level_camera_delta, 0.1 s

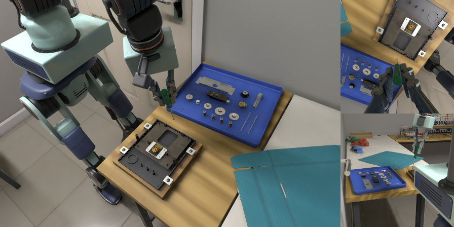R -36 405 407, 11 98 17, -98 13 -11, 16. Base. Camera 585, -5 75 65, 100 6 0

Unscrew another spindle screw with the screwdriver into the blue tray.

R493498468494551513484 B500500500
